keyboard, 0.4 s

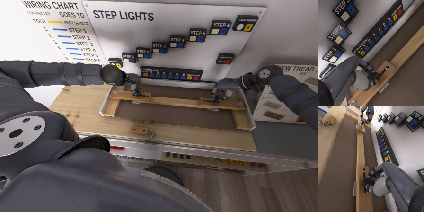R 305 486 379, 0 100 -1, -81 1 59, 13, tips 14 32 124, 24 59 125, 6 61 125, -10 40 61, -21 39 55. L -121 485 428, 0 100 1, -37 1 -93, 13, tips 15 -31 124, 24 -58 126, 6 -60 125, -10 -42 56, -22 -41 51. Base. Head 26 56. Camera 1470, 0 83 56, 100 0 0

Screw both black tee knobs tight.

R> e31 x13 ring 0 1 -3 little -1 0 -2 L> s1 e31 j1 x12
